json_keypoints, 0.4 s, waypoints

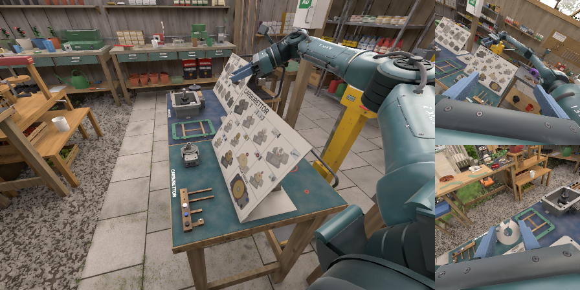R 628 -404 328, 54 69 -49, 79 -61 1, 44. L 414 144 436, 2 -99 -16, -97 -5 22, 110. Base. Camera 105 -42 512, 69 -39 -61, -49 -87 0
{"right": {"points": [563.1, -486.5, 385.9, 602.5, -384.4, 327.4, 652.9, -423.4, 327.9]}, "left": {"points": [411.4, 262.8, 454.5, 350.4, 140.8, 449.8, 477.2, 147.7, 421.7]}, "base": [0.0, 0.0, 0.000]}

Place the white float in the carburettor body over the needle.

{"right": {"points": [595.5, -363.6, 312.2, 629.2, -274.7, 232.8, 676.9, -313.8, 233.2]}, "left": {"points": [411.5, 262.7, 454.8, 350.5, 140.7, 450.2, 477.3, 147.7, 422.0]}, "base": [0.0, 0.2, 0.000]}
